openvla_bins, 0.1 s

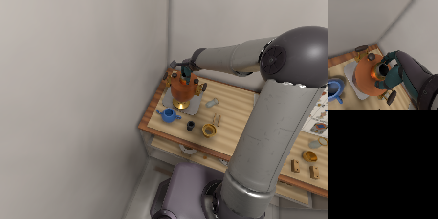R 114 -173 797, 1 52 85, -13 -84 52, 66, tips 15 6 125, 24 87 126, 6 87 126, -10 40 65, -21 39 59. Base. Camera 857, 0 -51 -86

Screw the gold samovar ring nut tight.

128 128 128 127 114 104 175 128 128 128 128 128 128 128 128 128 128 128 128 128 128 128 128 128 128
